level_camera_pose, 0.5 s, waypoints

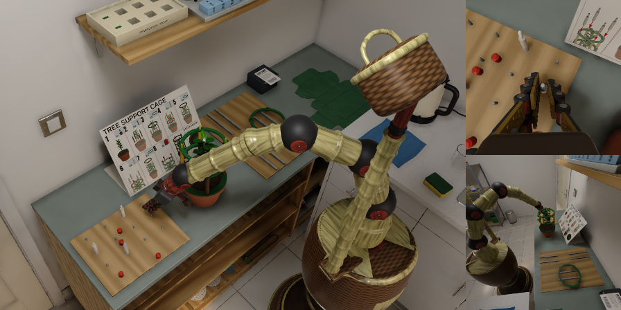R -224 1383 962, -48 86 16, 32 0 95, 12. Camera 1463, 5 75 66, 100 -6 0
R444846490452586516532500595012

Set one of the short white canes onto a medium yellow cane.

R455800500452586515531501595000
